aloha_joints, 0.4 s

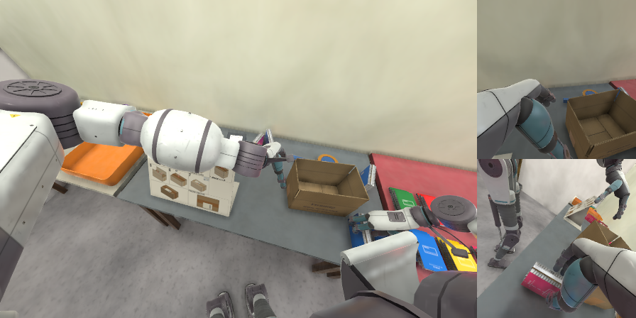R joints 107 127 -134 115 112 -50 -91, 160 -555 86, 0 0 -100, 49 87 0, 50, tips 21 23 153, 30 93 155, 6 93 154. L joints 96 14 -110 122 29 -54 121, 427 -274 253, -19 -46 -87, -93 37 1, 119, tips 21 14 152, 30 -130 154, 6 -130 155. Torso joints 556. Base. Head -14 52. Camera 118 -19 769, 60 -15 -78, -25 -97 0
[1.676, 0.247, -1.925, 2.130, 0.501, -0.945, 2.104, 1.00, 0.021, 0.014, 0.152, 0.030, -0.130, 0.154, 0.006, -0.130, 0.155, 1.871, 2.210, -2.334, 2.009, 1.956, -0.874, -1.588, 0.42, 0.021, 0.023, 0.153, 0.030, 0.093, 0.155, 0.006, 0.093, 0.154, 0.556, 0.000, 0.000, 0.000, -0.251, 0.902]

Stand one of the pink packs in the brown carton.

[1.676, 0.247, -1.925, 2.129, 0.502, -0.944, 2.104, 1.00, 0.021, 0.014, 0.151, 0.030, -0.130, 0.154, 0.006, -0.131, 0.155, 1.870, 2.211, -2.333, 2.010, 1.955, -0.874, -1.587, 0.23, 0.021, 0.036, 0.153, 0.030, 0.079, 0.155, 0.006, 0.081, 0.154, 0.556, 0.000, 0.000, 0.000, -0.253, 0.902]
